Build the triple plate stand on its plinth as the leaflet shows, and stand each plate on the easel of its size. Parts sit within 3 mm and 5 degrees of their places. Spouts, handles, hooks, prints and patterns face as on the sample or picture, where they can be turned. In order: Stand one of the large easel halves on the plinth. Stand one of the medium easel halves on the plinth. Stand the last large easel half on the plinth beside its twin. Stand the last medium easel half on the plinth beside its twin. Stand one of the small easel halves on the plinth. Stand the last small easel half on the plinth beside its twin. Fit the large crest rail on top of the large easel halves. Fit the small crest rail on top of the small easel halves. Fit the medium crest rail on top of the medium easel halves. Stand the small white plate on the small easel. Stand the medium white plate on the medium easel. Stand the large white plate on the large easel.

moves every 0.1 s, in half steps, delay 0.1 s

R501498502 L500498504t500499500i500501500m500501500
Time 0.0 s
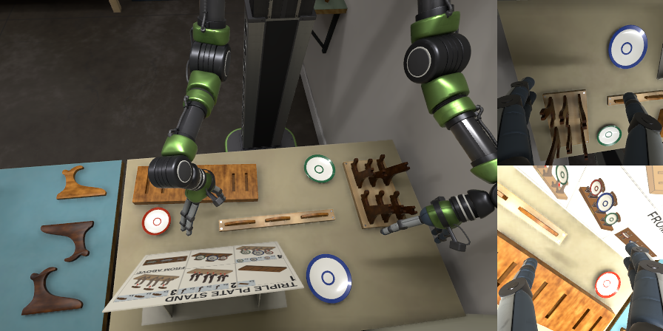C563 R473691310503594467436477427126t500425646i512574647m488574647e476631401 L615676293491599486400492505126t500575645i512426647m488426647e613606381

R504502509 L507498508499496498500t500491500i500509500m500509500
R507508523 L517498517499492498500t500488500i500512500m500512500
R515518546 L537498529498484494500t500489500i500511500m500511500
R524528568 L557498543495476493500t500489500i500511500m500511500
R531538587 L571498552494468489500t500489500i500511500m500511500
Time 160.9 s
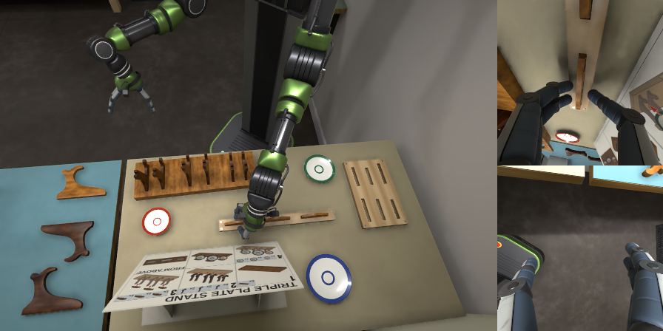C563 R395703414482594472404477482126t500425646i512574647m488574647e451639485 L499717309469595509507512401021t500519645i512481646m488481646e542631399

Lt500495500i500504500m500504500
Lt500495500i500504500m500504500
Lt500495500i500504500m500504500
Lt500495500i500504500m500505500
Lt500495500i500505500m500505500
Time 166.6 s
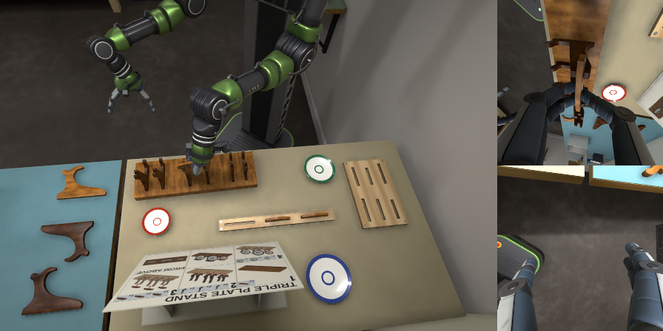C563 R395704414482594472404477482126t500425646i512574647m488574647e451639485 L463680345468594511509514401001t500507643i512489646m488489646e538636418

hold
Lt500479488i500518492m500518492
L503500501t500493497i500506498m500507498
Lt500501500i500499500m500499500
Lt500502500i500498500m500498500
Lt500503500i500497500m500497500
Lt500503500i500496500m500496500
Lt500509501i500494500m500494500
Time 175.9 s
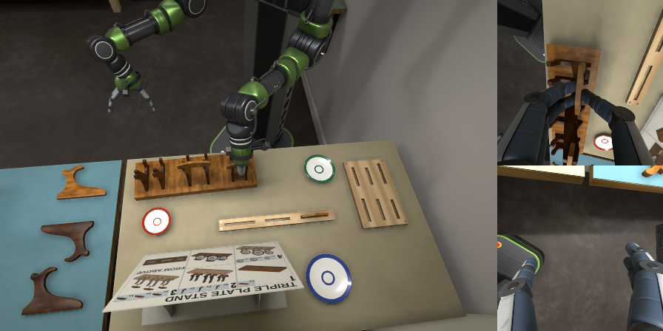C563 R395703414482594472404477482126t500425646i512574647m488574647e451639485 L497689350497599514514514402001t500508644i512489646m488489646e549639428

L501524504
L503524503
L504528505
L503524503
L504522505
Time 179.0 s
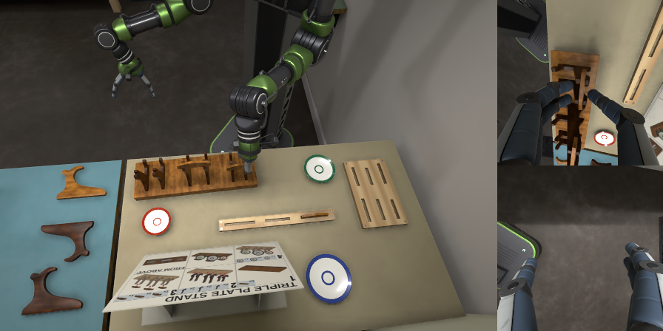C563 R388713441482594472404477482126t500425646i512574647m488574647e457640492 L504682351494599513512514402021t500520646i512482646m488481647e552639432

L604432527497502510500
L583448522498502507500
L560462516
L536478510
hold
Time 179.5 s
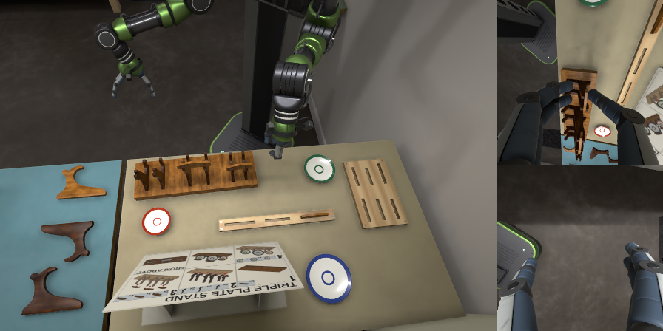C563 R388713441482594472404477482126t500425646i512574647m488574647e457640492 L522670356488599511511513401021t500520646i512482646m488481647e558639443

L508496503500500500500
hold
hold
B500501500
B503507500
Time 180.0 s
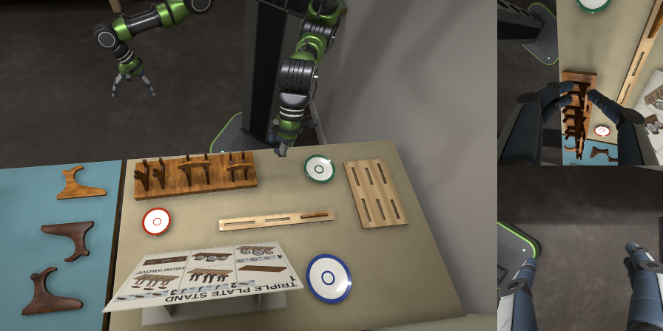C563 R388713441482594472404477482126t500425646i512574647m488574647e457640491 L525668356488599511510513401021t500520646i512482646m488481647e558639444

B509518500
B515532500
B520544500
B524553500
B526558500
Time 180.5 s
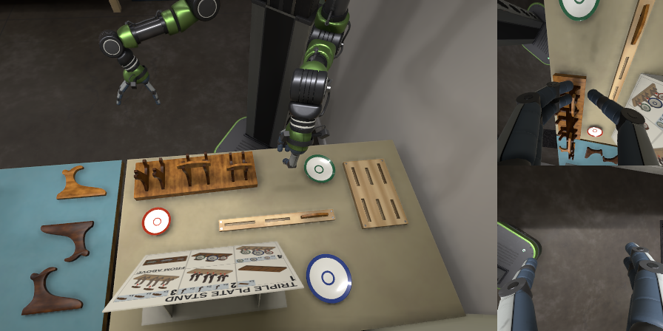C563 R396713429483594472404477482126t500425646i512574647m488574647e464640481 L533668345488599511510512401021t500520646i512482646m488481647e565639434

B526559500
B525555500
B522547500
B517537500
B511525500
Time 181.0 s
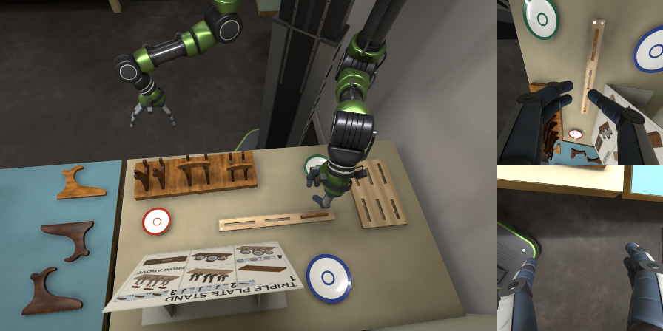C563 R415713403482594472404477482126t500425646i512574647m488574647e482640456 L551669318488599512510513401021t500520646i512482646m488481647e583639408

B505511500
hold
hold
hold
hold
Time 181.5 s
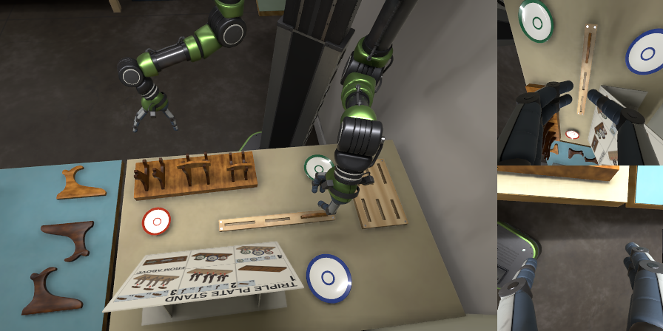C563 R416713400482594472404477482126t500425646i512574647m488574647e486640450 L553668316488599511510512401021t500520646i512482646m488481647e587639403

hold
hold
hold
hold
hold
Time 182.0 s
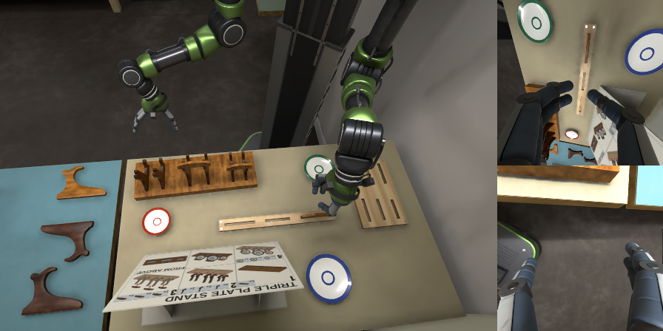C563 R417713399482594472404477482126t500425646i512574647m488574647e485640450 L554669314488599512510513401021t500520646i512482646m488481647e586639403

hold
hold
hold
hold
R503504501e500506500 L503506501e500506500
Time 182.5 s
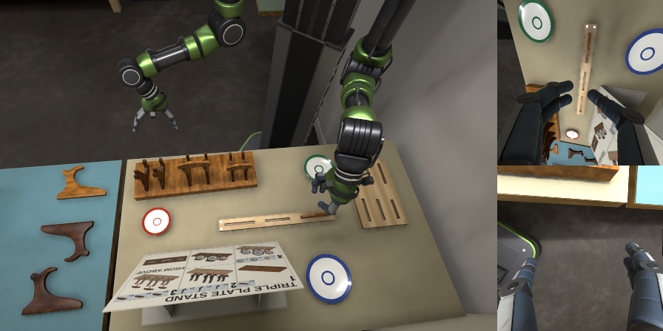C563 R417713400482594472404477482126t500425646i512574647m488574647e485640450 L553668315488599511510513401021t500520646i512482646m488481647e586639403

R501516502e500518500 L503518501e500518500
R501534502e500536500 L501534504e500536500
R501550502e500548500 L501550502e500550500
R501564502e497556499 L501564502e501556502
R503566501e497558499 L501566502e501556502
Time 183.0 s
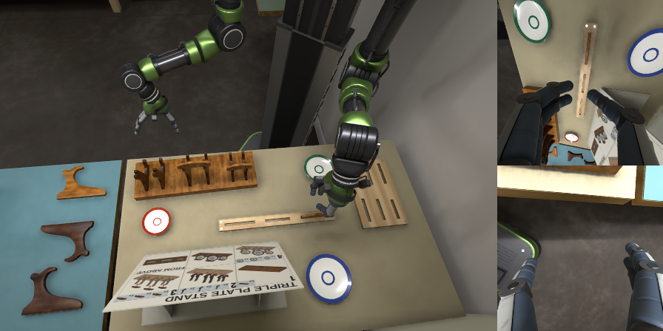C563 R417719400482594472404477482126t500425646i512574647m488574647e485644450 L553674315488599511510513401021t500520646i512482646m488481647e587643403

R503564501e497556499 L503562501e501556502
R503558501e500556500 L503558501e500556500
R501554502e500556500 L503554501e500556500
R501552502e500556500 L501554502e499556498
R501554502e500556500 L501556502e500556500
